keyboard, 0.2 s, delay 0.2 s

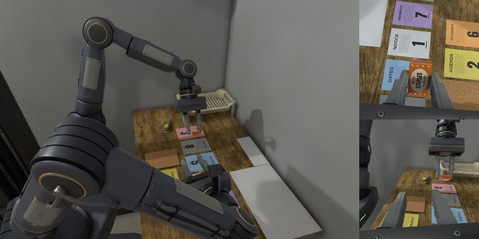R 23 444 433, -31 13 94, 94 -10 32, 38. L 40 494 645, 12 85 -51, -97 0 -23, 30. Base. Camera 1572, -1 57 82, 100 3 0

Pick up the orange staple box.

R> a2 f7 w21 j1 L> a10 f2 s42 k4 l1 x2
